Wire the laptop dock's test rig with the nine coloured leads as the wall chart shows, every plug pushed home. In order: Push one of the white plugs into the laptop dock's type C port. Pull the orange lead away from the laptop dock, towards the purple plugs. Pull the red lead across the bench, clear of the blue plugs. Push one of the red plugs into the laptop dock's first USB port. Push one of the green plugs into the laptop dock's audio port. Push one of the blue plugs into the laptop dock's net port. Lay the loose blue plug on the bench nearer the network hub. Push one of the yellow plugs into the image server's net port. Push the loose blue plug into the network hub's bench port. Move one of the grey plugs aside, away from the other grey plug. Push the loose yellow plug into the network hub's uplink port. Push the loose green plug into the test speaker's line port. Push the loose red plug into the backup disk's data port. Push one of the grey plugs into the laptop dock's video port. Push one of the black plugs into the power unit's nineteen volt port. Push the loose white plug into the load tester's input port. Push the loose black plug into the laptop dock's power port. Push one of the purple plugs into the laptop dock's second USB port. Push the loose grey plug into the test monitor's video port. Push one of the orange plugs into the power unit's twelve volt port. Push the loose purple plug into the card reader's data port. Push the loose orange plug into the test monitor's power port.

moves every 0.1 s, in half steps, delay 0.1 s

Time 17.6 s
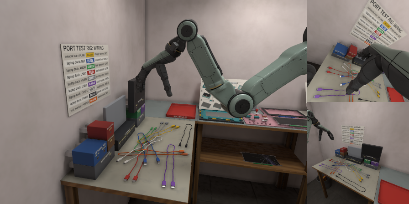C515 R503543447500600500411500545115t519487648i527625649m505626650r484626645e585554441

hold
Rm500498500
Ri497500500m500477498r500488501
Ri495500500m501448482r500451492
Ri493500499m502437455r502431465
Rm502456451r503443438
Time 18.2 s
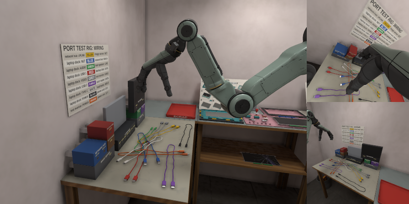C515 R503543447500600500411500545097t519487648i523624649m506583638r483589642e585554441

Rm502482467r504475447
Rm501496487
Rm500499493r500500492
Rm500500494
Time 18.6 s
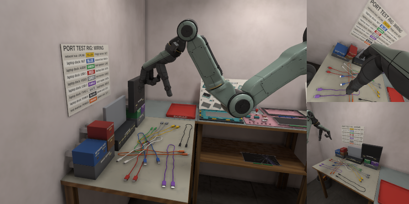C515 R503543447500600500411500545081t520487647i520621650m508553595r487548581e585554441

B500500499
B502500495
B503500490
B505500486
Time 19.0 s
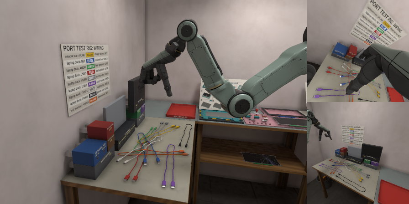C515 R502543449500600500411500546081t520487647i520621650m508553590r487548580e584554442

B507500481
B508500477
R499500502 B509500472
R501500503 B511500468
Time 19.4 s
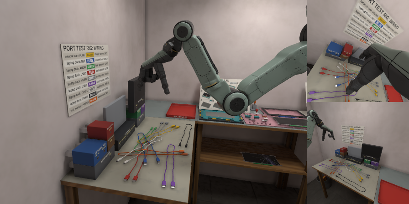C515 R500543464500600500415500553081t520487647i520621650m508553590r487548580e582554451

B512500464
B514499460
B515499456
B516499454
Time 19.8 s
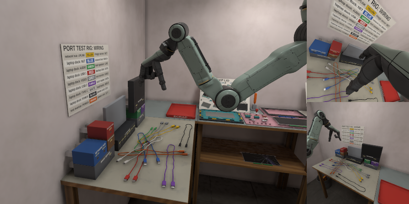C515 R500544489500600500422500563081t520487647i520621650m508553590r487548580e579554466

B518499451
B519499447
R501500503 B519499443
B520499440
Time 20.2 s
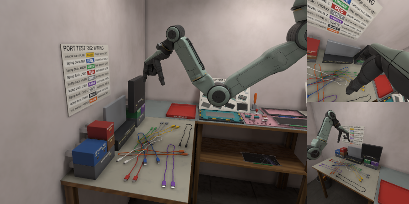C515 R503544517500600500431500573081t520487647i520621650m508553590r487548580e578554486

B522499439
B522499437
R499500502 B522499435
B523498432
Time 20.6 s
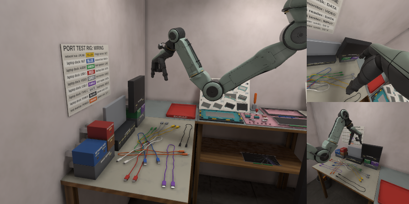C515 R514544555500600500447500585081t520487647i520621650m508553590r487548580e582554511

B524498432
B524498432
B524498432
B524498431
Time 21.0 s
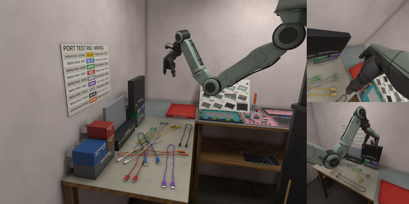C515 R537544599500600500469500595081t520487647i520621650m508553590r487548580e591554536

B524498431
B524498431
B524498433
B524498433
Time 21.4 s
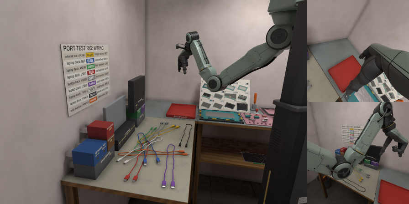C515 R562543628500600500487500599081t520487647i520621650m508553590r487548580e605554559

B523498434
B522498436
B522498438
B521498440
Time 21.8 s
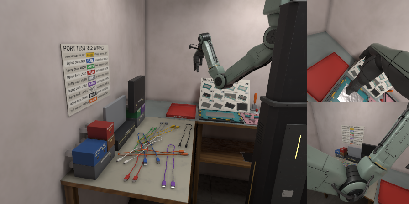C515 R599543656500600500510500599081t520487647i520621650m508553590r487548580e623554578

B520499442
B519499444
B519499446
B518499449
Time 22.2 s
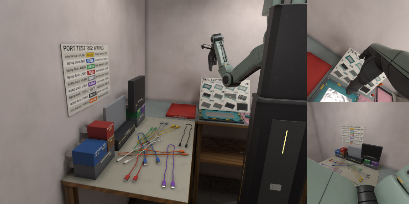C515 R628544670500600500525500597081t520487647i520621650m508553590r487548580e641554590

B516499453
B514499456
B513499460
B513499464
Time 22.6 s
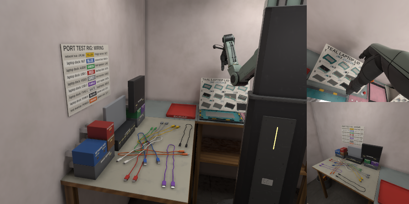C515 R655544679500600500539500592081t520487647i520621650m508553590r487548580e656554598

R498500499 B511499468
B509499472
B508499476
B507499481
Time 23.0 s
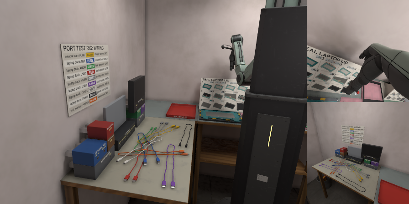C515 R674544683500600500547500588081t520487647i520621650m508553590r487548580e667554601

R498498499 B505499486
B503499490
B501499494
R498500499 B498499498
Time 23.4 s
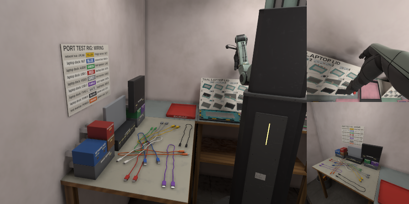C515 R682544684500600500551500586081t520487647i520621650m508553590r487548580e670554603

B493499501
B485499504
R497498497 B476499506
B469499506
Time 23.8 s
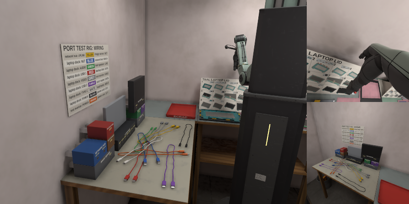C515 R674544680500600500548500588081t520487647i520621650m508553590r487548580e664554597

B462499508
B456500511
B451500513
B447500517
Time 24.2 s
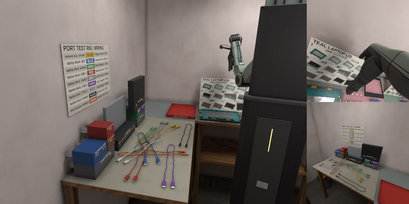C515 R656544663500600500544500590081t520487647i520621650m508553590r487548580e651554581

B442499520
B440499521
R497498497 B439500521
B439500521
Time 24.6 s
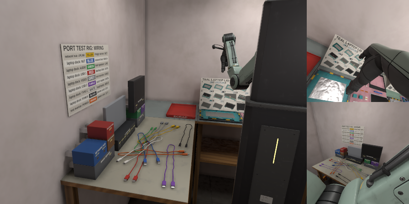C515 R632543639500600500537500593081t520487647i520621650m508553590r487548580e633554557

B439500524
B441500524
B445500524
B449500523
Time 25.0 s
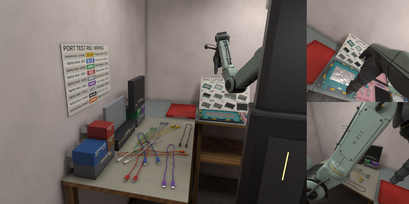C515 R613543616500600500532500595081t520487647i520621650m508553590r487548580e618554531

B453500521
B458500518
R504500502 B465500516
B473500513
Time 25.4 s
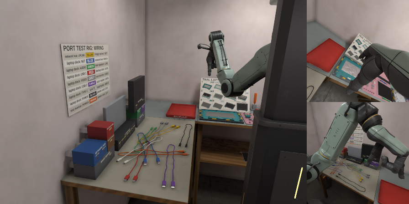C515 R596543594500600500526500597081t520487647i520621650m508553590r487548580e607554513

B480500509
B488500505
hold
hold
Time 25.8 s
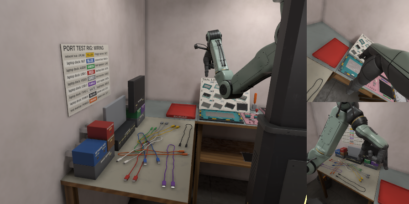C515 R591543587500600500524500597081t520487647i520621650m508553590r487548580e604554507

R499504502i500501500
R491508492500498500500t500503501i500497500
R475514478501496503500t500507501i500493500
R452530459502490505500t500510501i500491500
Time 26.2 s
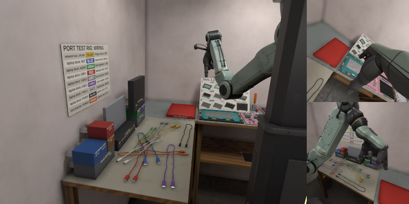C515 R589545586499600500522500597075t520490648i520616650m508553590r487548580e603556505

R435548443501482507500t500510500i500491500
R427556433500480509500t500510500i500491500
R422556429502480510500t500510500i500490498
R421558426500478509500t500510500i500489492
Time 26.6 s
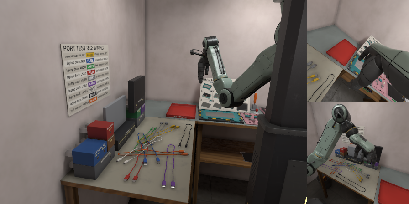C515 R575555574494600501510499599058t520502649i520606650m508553590r487548580e601567491

R423556427498478510500t500510495i501490487
R423556427498478510500t500511488i502491484
R425558428498478510500t501509484i502492489
R426556426497480512500t502507486i502491495
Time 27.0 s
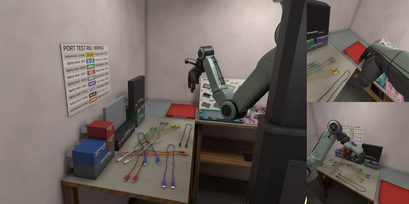C515 R555569556487599499491499600033t521519637i522589632m508553590r487548580e600576476

R424554425495480511500t501507492i501491499
R424554425496480509500t501509496i501494499
R424556425496480509500t500510499i500495500
R424556425494478508500i500496500
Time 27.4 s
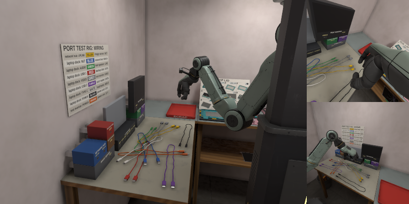C515 R538581539480598494476501597018t522529629i523580630m508553590r487548580e602582463

R424556425494478508500t500502499
R423554427494480508500t500501500
R423554427492480508500t500502500i500499500
R421554426492480508500t500504500
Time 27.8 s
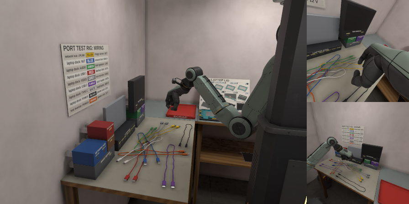C515 R523592524478597488463503593014t522532629i523577631m508552589r487548580e603585454

R423554427492480508500t501502499i501497499r500500499
R421554426492478508500i500499500r499500500
R420554428493480506500i500499500r499500500
R420554428491480505500t500501500i500501500r500500501
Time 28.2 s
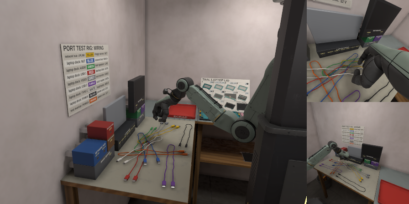C515 R505604507476595478448507585010t523535628i524576630m508552589r486548579e601586450

R420554428491480505500i500501500
R420554430491480505500
R419552431491480505500
R419554431491480505500
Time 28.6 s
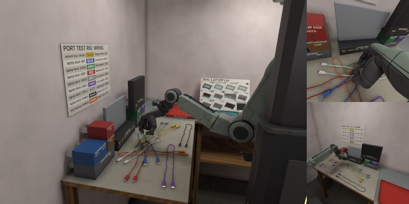C515 R487616490478592469435511575010t523536628i524577630m508552589r486548580e595584449

R420552434494482504500
R430546445494486504500
R446536459495490502500
R468520477497494503500
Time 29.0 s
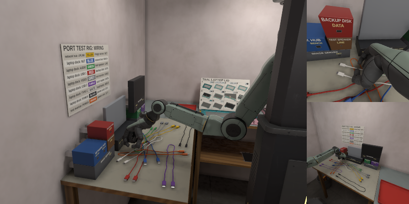C515 R470628475482590460425514565010t523536628i524577630m508552589r487548580e586580449

R487508494
hold
hold
hold
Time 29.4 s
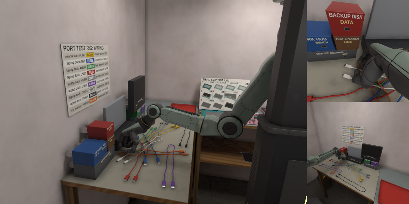C515 R469629474482590460425513564010t523536628i524577630m508552589r487548580e585580449

R500500500
R498502499t500503500i500497500
R495502496t500503499i500497499m500500499r500500499
R493504495t499500500i500499500m500500501
R492506492t500499500i500499500m500500501
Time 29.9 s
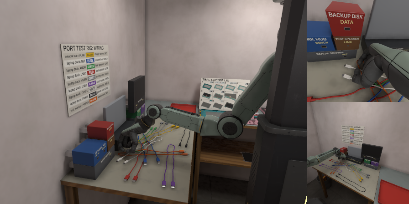C515 R468630474481590460425513565006t523538628i524574630m508552589r487548580e584579449

R494508493t500505499i501494498m500500498r500500498
R495508496t500500501i500499500m500501500r500500501
R495508496502498501500t500501500i500499500m500500501r500500501
R495508496t500499501i500503501m500500501
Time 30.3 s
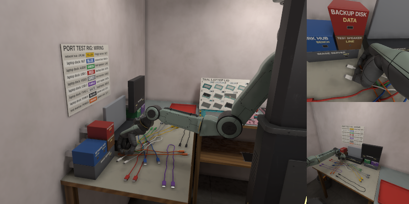C515 R466632473481590460425513564004t522539628i524572630m508553589r487548579e583579448

R495510496
R497510497
R497508497
R496510498
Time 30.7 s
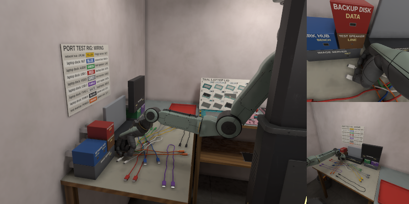C515 R466634472482590460424513564005t522539629i524574630m508553589r487548580e583579448

R498510499
R499508497
R499508497
R498508499
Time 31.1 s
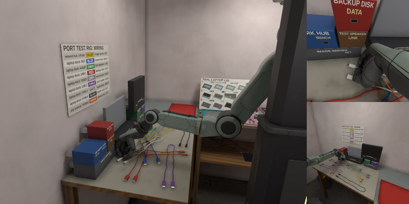C515 R465636471481590460424513564005t522539629i524574630m508553589r487548580e582579448

R500508500i499500500
R500510500i499500501
R500512500i499501501
R500500500
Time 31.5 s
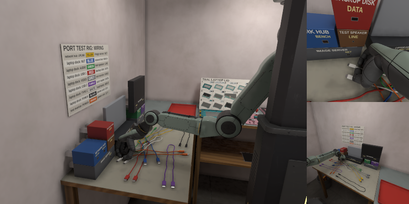C515 R465637471481590461424512564004t522539629i524573630m508552589r487548580e582578448

Ri499502502
hold
hold
Ri499502501
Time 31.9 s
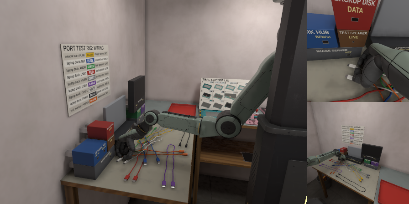C515 R465636471481590461424512564005t522539629i524573631m508552589r487548580e582579448

hold
R503502499t500503500i500498500
Rt500505500i501495500
hold
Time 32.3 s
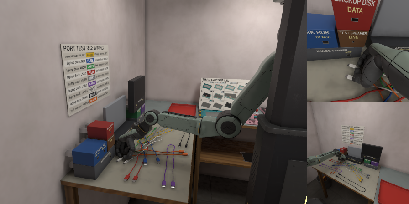C515 R465636471481590461424512564003t522541629i524573631m508552589r487548580e582579448

Rt500504500i501494500
Rt500503500i501494500
Rt500503500i501494499
Rt500503500i501494499
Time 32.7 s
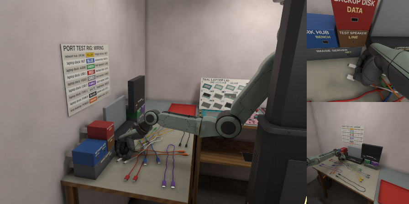C515 R465636471481590461424512564000t522545629i525567632m508552589r487548580e582579448

Rt500501499i500497498
Rt500505497i500494497m500500498r500500498
Rt501509495i501490494m500500496r500500496
R500502500t501510495
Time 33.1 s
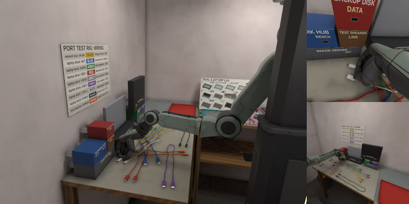C515 R465636471481590460424512564000t522546629i525565631m508553588r487548579e582579448

Rm500500496r500500496
Ri502490494m500500496r500500497
Rm500500496r500500497
R500500500m500500496r500501497
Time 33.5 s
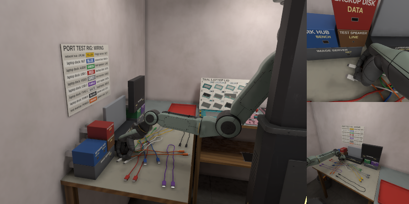C515 R465636471481590460424512564000t522546629i525565631m508553582r487548573e582579448

R500496500
R500488500m500500496r500501497
R500478500
R500472500m500501497r500501497
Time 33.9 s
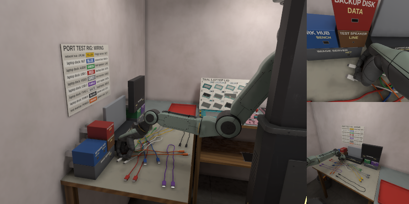C515 R465635471482590460424513564000t522546629i525565631m508553578r486550570e582579448

R500470500
R500474500
R498480499r500502499
R498486499
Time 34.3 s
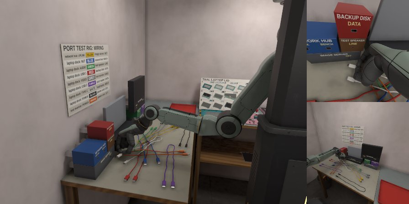C515 R465629471481590461424512564000t522546629i525565631m508554576r486550568e582579448

hold
R500498500
hold
hold
R503496503500502500500
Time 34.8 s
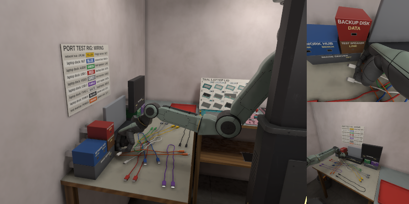C515 R465628471482590460424513564000t522546629i525565631m508554576r486552567e582579448

R509492510500504500500
R527486529500516500500
R544482548502528501500
R552482566502536501500
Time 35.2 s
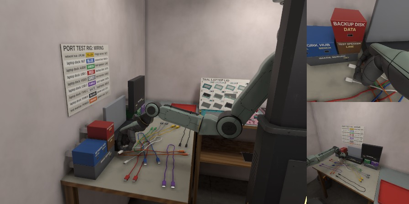C515 R470625477477590463432512573000t522546629i525565631m508554576r486552567e587581448

R547484577502542501500
R540490588503544499500
R536494592501544498500
R531496594500544500500
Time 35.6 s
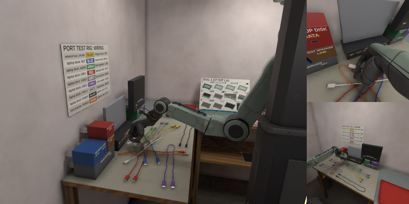C515 R478622494467590472455511589000t522546629i525565631m508554576r486552567e591582449

R525500596501544503500
R521508597501544503500
R518512598502544501500
R513518595501544503500
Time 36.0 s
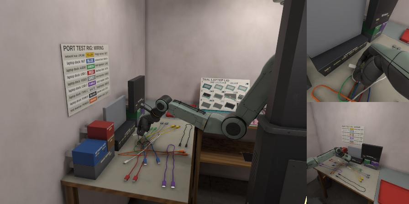C515 R483623515458589484487511598000t522546629i525565631m508554576r486552567e589581454

R507524593501544503500
R502532586501542503500
R496534575501538503500
R491528551501528503500
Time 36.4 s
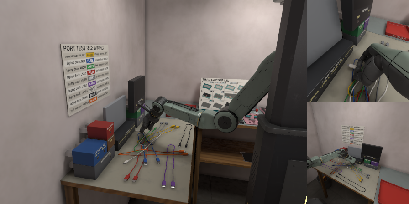C515 R484630538453588499521512597000t522546629i525565631m508554576r486552567e581575461

R488518527502516501500
R489510510
R492502503502502501500
R497500501
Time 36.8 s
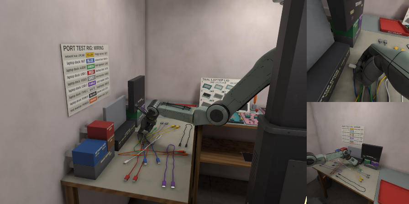C515 R482632542452588503528512595000t522546629i525565631m508554576r486552567e576571464

hold
hold
R497500501495498502500
R494498504490498502500
